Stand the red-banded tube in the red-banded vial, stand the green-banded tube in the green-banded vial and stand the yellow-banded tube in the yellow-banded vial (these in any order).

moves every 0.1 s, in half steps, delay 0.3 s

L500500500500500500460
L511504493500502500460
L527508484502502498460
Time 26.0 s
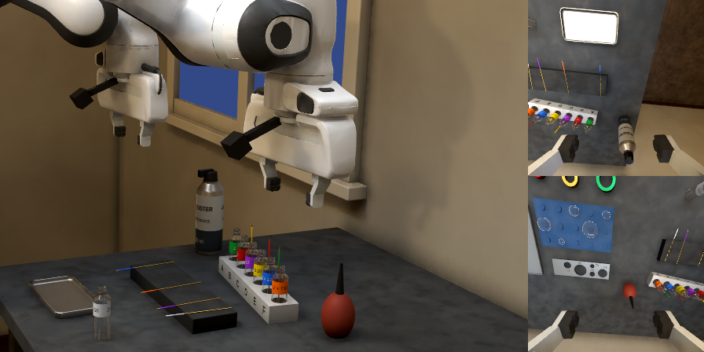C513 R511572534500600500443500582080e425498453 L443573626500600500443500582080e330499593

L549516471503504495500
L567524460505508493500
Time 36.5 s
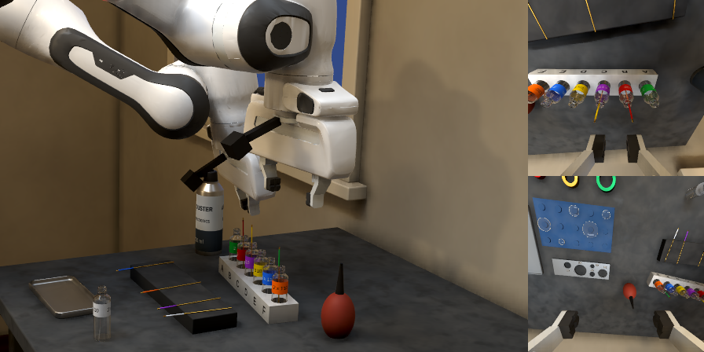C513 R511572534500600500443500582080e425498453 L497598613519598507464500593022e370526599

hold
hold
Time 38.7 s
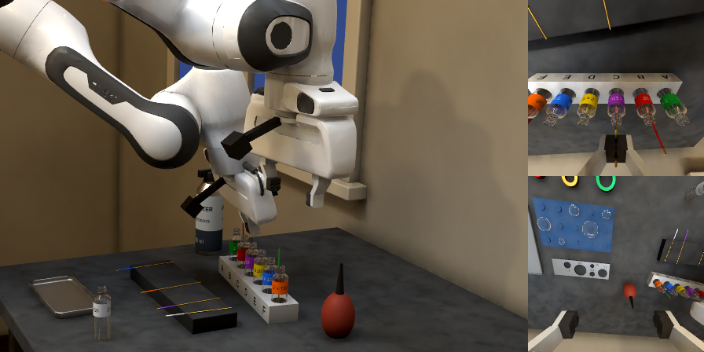C513 R511572535500600500443500582080e425498453 L498605609525596509464500593001e371526597

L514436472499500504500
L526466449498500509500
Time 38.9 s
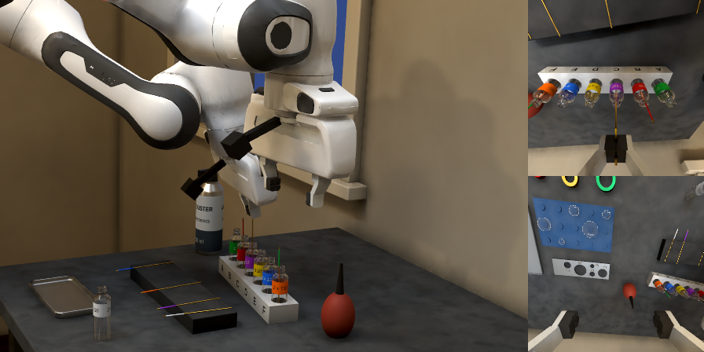C513 R511572535500600500443500582080e425498453 L498596609525596509464500593001e369524597

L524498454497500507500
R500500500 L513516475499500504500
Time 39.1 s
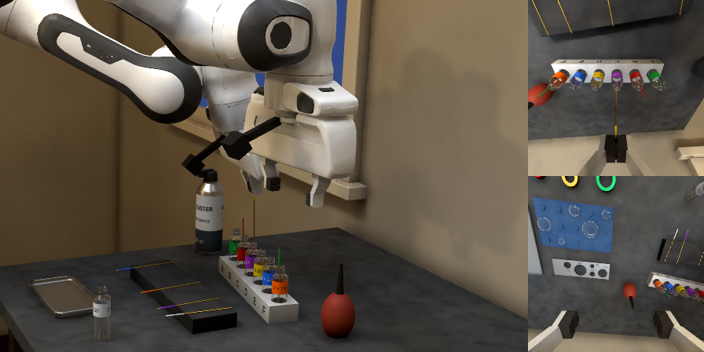C513 R511572535500600500443500582080e425498453 L498586608525596509464500593001e367522596

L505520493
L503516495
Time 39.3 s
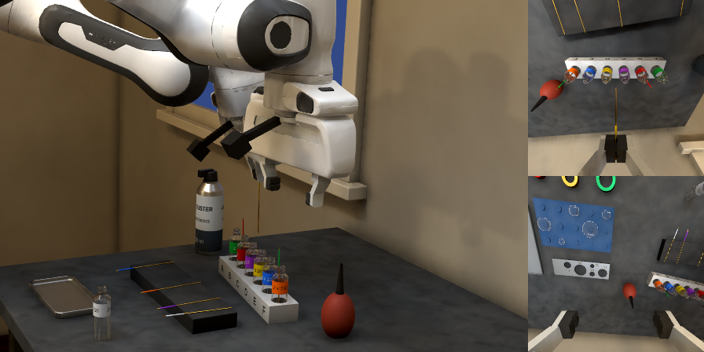C513 R511572534500600500443500582080e425498453 L501582603522597508464500593001e370525594

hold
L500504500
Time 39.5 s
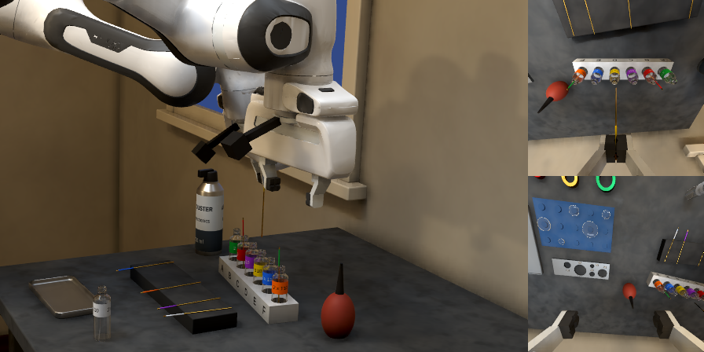C513 R511572535500600500443500582080e425498453 L502583600520598508464500593001e372527593

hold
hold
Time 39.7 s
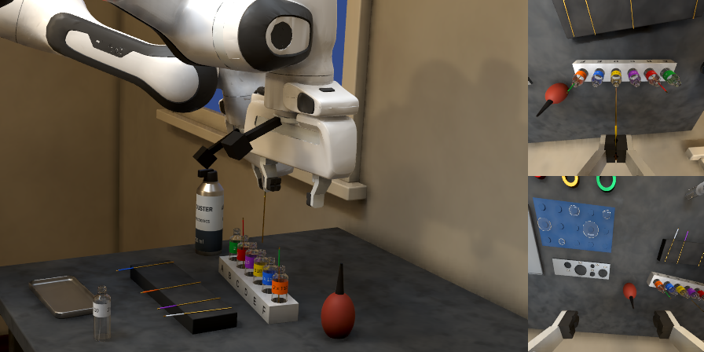C513 R511572534500600500443500582080e425498453 L503585599520598508464500593001e373528593

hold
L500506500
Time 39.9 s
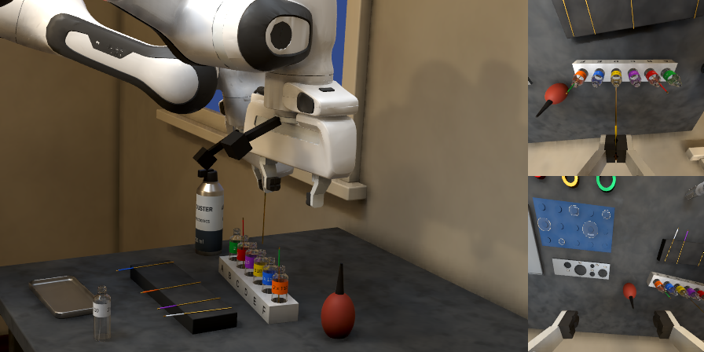C513 R511572534500600500443500582080e425498453 L503586599520598508464500593001e373528593

L500514502
L500522502
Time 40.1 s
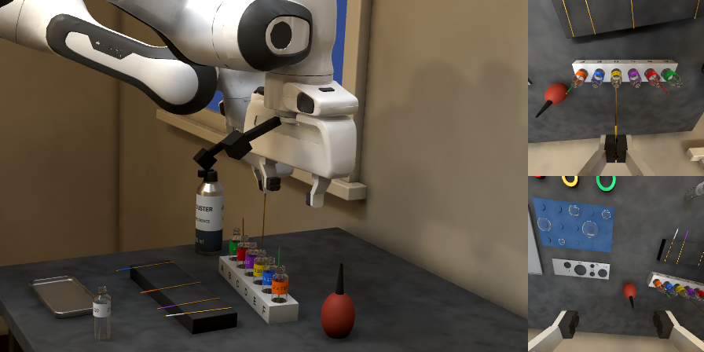C513 R511572534500600500443500582080e425498453 L503586599520598508464500593001e373528593

L500526502
L500540500
